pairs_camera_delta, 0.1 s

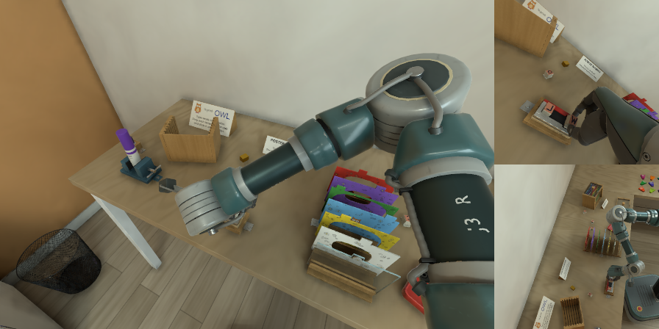R -30 117 558, 4 64 76, 45 -69 56, 9, tips 15 28 124, 16 58 125, 7 46 63, -10 42 56, -22 42 51. Base. Camera 1335, 0 -71 -71

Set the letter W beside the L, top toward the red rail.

position x=+0 y=+2 z=+2 rotation rx=+0.0 ry=+0.0 rz=+0.2 grip=-9 thumb thumb_x=+1 thumb_y=+11 thumb_z=-3 index index_x=+2 index_y=-11 index_z=-4 middle middle_x=+0 middle_y=-1 middle_z=+0 ring ring_x=-1 ring_y=+0 ring_z=+1 little little_x=+0 little_y=+0 little_z=+0
